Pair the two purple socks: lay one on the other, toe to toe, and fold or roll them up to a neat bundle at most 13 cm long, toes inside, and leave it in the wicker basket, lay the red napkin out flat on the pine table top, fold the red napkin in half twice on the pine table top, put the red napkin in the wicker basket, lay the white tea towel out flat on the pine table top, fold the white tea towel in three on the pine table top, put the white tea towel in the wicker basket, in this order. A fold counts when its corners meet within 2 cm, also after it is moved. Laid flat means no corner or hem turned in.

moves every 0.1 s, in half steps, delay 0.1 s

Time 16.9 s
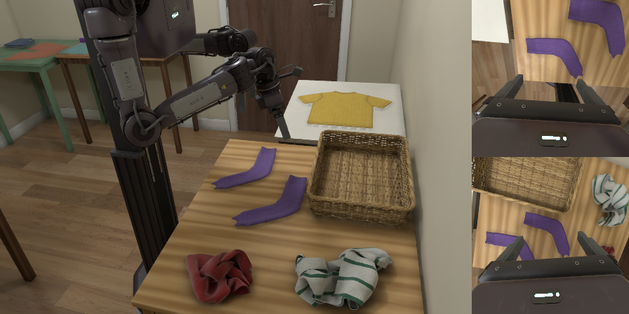C533 R529637500532594492507489401110e435608462 L503643554500600500469500405110e428598603

R524452570481446470500
R509462567481442470500
R499470564481440472500e562460443
R490478557481438476500e563452445
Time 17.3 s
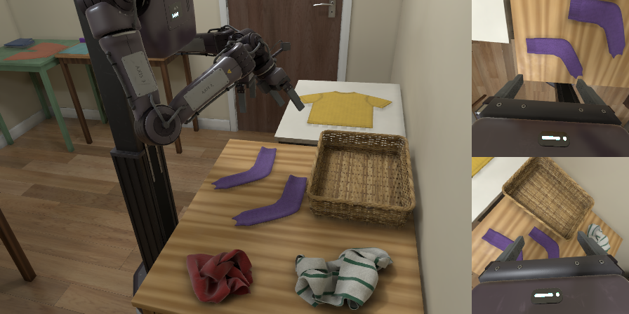C533 R535627515555583497542469414110e449602450 L503642554500600500469500405110e427598603

R479488548482438482500e556446442
R466500538485438488500e548440441
R454514521483440494500e542434441
R443528498480442500500e536430444
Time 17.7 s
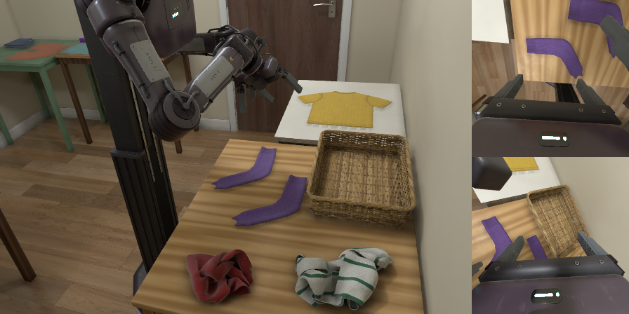C533 R531624526565575515569451447110e462590437 L503642554500600500469500405110e427597603

R437540477477448507500e531426446
R433546457475454513500e523424449
R431546439476460517500e515422454
R431546423476466521500e507426457
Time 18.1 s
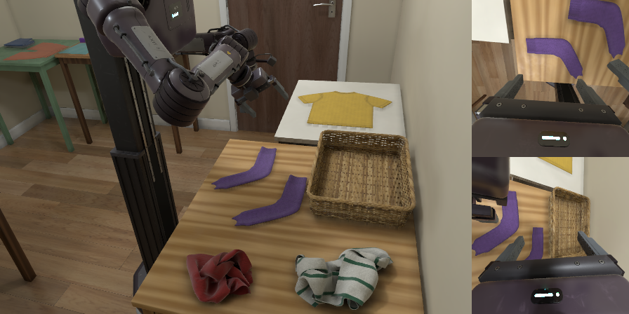C533 R518632522553581525585448487110e469573425 L503642554500600500469500405110e427597603

R432540413476472525500e504428465
R434532408476480525500e501432470
R438524408478486524500e497434472
R441518414480488524500e493444477
